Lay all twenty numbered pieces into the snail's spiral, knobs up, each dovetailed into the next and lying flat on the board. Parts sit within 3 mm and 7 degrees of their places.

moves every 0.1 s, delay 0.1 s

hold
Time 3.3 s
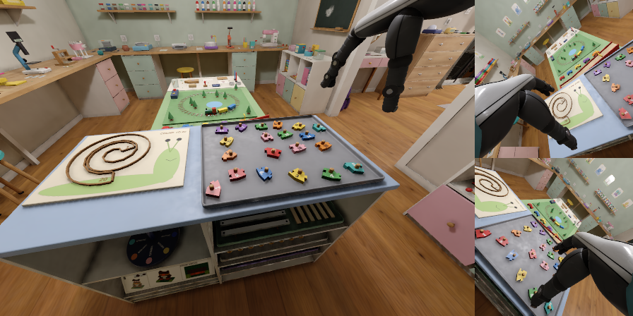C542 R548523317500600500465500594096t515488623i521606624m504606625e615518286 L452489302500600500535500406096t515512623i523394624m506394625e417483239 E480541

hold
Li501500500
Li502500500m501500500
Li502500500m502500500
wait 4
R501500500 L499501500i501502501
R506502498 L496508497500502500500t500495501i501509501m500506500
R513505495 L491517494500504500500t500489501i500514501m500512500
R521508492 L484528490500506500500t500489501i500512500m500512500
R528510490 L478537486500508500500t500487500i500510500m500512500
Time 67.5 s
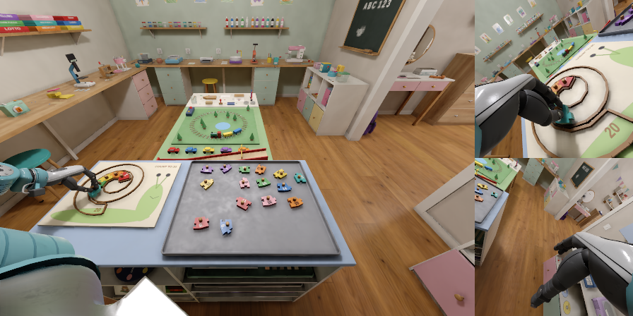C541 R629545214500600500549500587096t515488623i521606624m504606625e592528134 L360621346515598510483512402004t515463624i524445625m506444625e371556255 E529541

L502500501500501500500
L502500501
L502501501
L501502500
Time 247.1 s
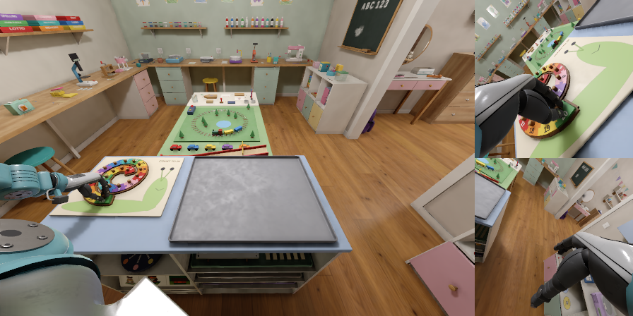C541 R629545214500600500549500587096t515488623i521606624m504606625e592528134 L373623337500600500483500401003t516462625i525445626m507444626e377517274 E529541

L500501500
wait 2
Lt501496499i499503499m500502499
L500500500t500501500i500501500m500501500
L500499500i500499500m500499500
Lt500502500i500498500m500498500
L500498500t500502500i500497500m500497500
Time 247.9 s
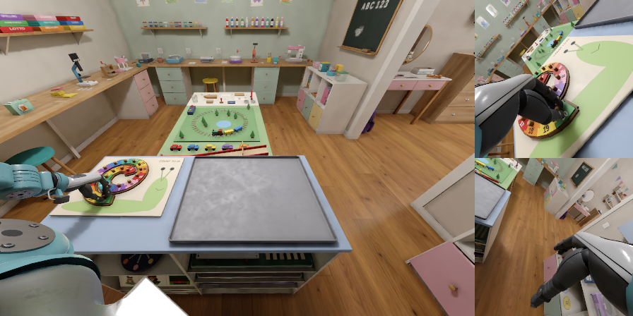C541 R629545214500600500549500587096t515488623i521606624m504606625e592528134 L374623337500600500483500401005t516464625i525444626m507443626e377517274 E529541

L500496500t500503500i500497500m500497500
L500491500t500507500i499491500m500492500
L499484501
L495471504500498500500
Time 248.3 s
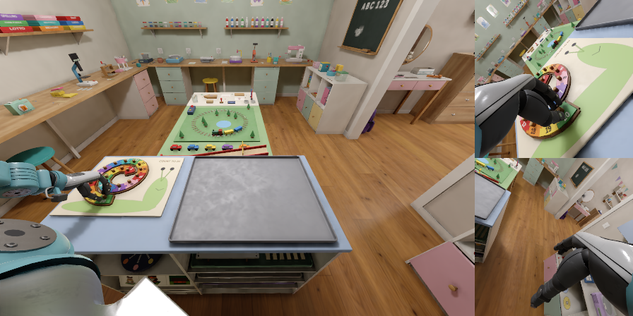C541 R629545214500600500549500587096t515488623i521606624m504606625e592528134 L373620338500600500483500401019t516470625i524436626m507436626e378514274 E529541

L491461509500496500500
L481458518500493500500t500501499
L472463528500489500500
L465477535500486500500
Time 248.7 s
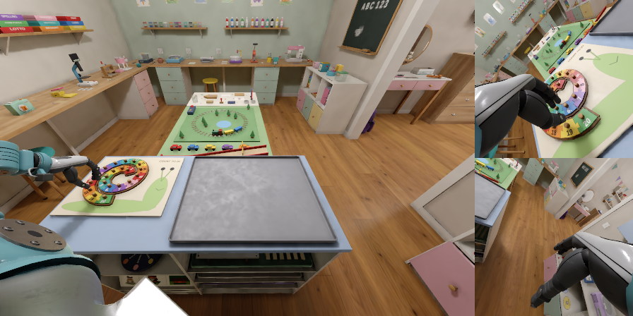C541 R629545214500600500549500587096t515488623i521606624m504606625e592528134 L368605343500600500490500400023t516472625i524434626m507434626e384504278 E529541

L461490538500485500500
L464498534500486500500
L469500529500488500500
L477500521501491501500
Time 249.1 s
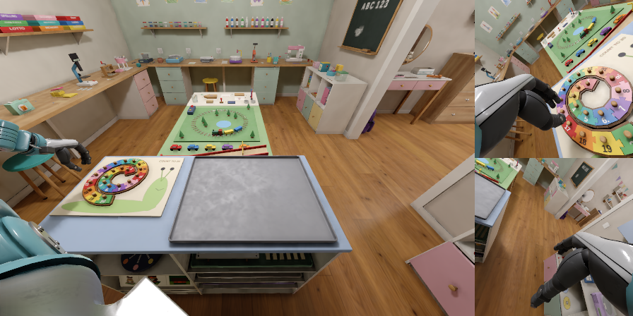C541 R629545214500600500549500587096t515488623i521606624m504606625e592528134 L353601357501600499510499401023t516472624i524434626m507434626e390506292 E529541

L484501515501494501500
L492500508
hold
L499500500
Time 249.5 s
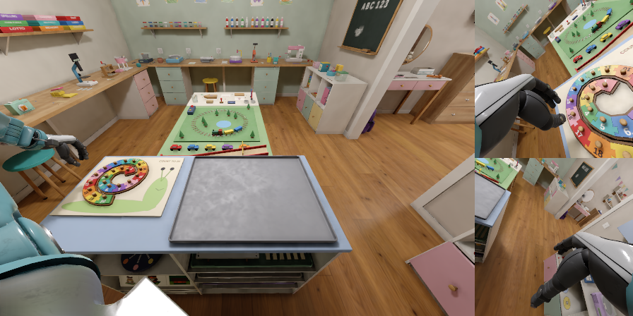C541 R629545214500600500549500587096t515488623i521606624m504606625e592528134 L348601363500600500517500402023t516472624i524434626m507434626e391512298 E529541

hold
hold
L500500500
hold
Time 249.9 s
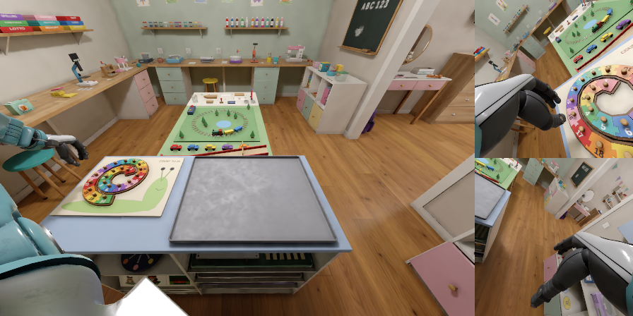C541 R629545214500600500549500587096t515488623i521606624m504606625e592528134 L347601363500600500517500402023t516472624i524434626m507434626e391512298 E529541

hold
hold
hold
hold
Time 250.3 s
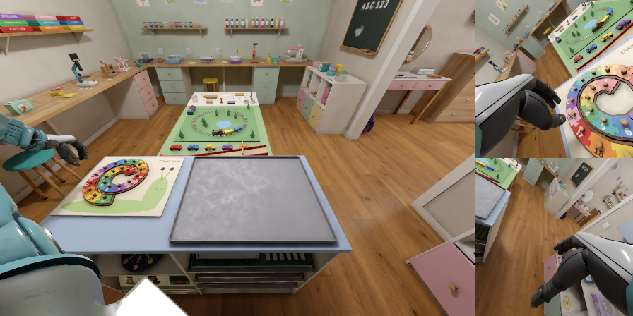C541 R629545214500600500549500587096t515488623i521606624m504606625e592528134 L347601363500600500517500402023t516472624i524434626m507434626e391512298 E529541

hold
hold
hold
hold
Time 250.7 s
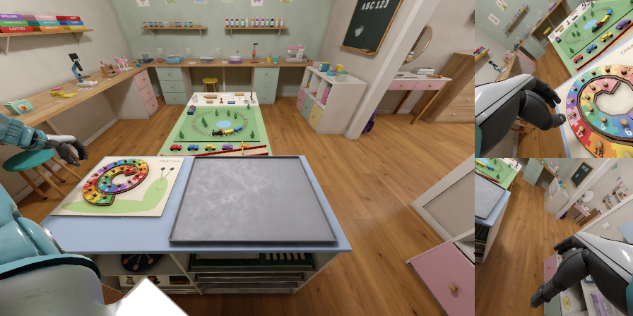C541 R629545214500600500549500587096t515488623i521606624m504606625e592528134 L347601363500600500517500402023t516472624i524434626m507434626e391512298 E529541

done
